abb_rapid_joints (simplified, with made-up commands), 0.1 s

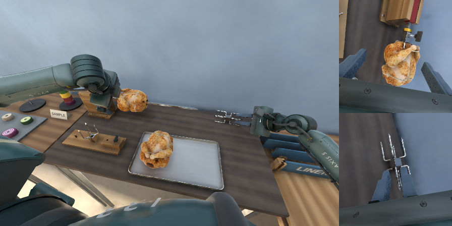R joints 45 36 -45 86 -107 48 -83, 615 -128 61, 53 62 -58, 71 5 70, 20. L joints 80 80 -72 134 -125 94 152, 424 376 185, 52 35 -78, 80 10 59, 108. Torso joints 391. Base. Camera 108 28 476, 70 25 -67, 34 -94 0
T_ROB_R: MoveAbsJ [45.2,36.2,-45.0,85.5,-106.9,47.6,-83.4], v10, fine, tool0;
T_ROB_R: g_MoveTo 20.3;
T_ROB_L: MoveAbsJ [79.6,79.9,-72.0,133.7,-125.2,94.0,152.3], v10, fine, tool0;
T_ROB_L: g_MoveTo 108.1;
Set_torso [391.5];
Set_base [0.0,0.0,0.0];

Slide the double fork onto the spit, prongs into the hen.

T_ROB_R: MoveAbsJ [46.0,33.1,-46.0,81.4,-107.6,46.4,-84.9], v200, fine, tool0;
T_ROB_R: g_MoveTo 16.0;
